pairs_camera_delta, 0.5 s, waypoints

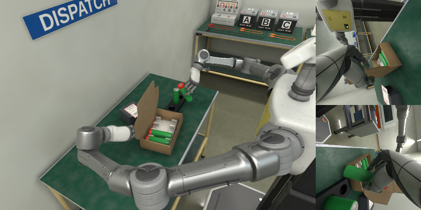R 170 -83 1255, -56 67 49, 3 61 -79, 19, tips 15 26 134, 19 75 135, 7 48 68, -11 47 60. L -145 131 972, 7 -4 100, -100 -1 6, 17, tips 15 -28 134, 16 -74 135, 7 -47 80, -11 -43 71. Base. Camera 939, -3 -76 -65

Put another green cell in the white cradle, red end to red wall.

R: position x=-58 y=+118 z=-87 rotation rx=+1.3 ry=+23.8 rz=-3.6 grip=-15 thumb thumb_x=+6 thumb_y=+35 thumb_z=-13 index index_x=+3 index_y=-33 index_z=-13 middle middle_x=+0 middle_y=+0 middle_z=+0 ring ring_x=+0 ring_y=+0 ring_z=+0 | L: position x=-1 y=+1 z=+0 grip=-1 thumb thumb_x=+0 thumb_y=+0 thumb_z=+0 index index_x=+0 index_y=+0 index_z=+0 middle middle_x=+0 middle_y=+0 middle_z=+0 ring ring_x=+0 ring_y=+0 ring_z=+0 | base forward=+0 left=+0 turn_left=+0.0
